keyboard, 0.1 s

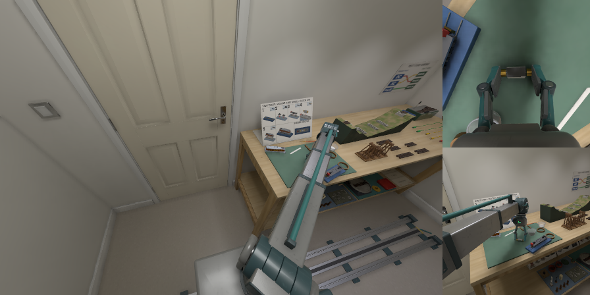R 579 727 611, -17 94 -30, -87 0 49, 49. Base. Camera 756, 0 70 72, 100 0 0

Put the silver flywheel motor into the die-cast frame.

> r3 i5 l3 x9
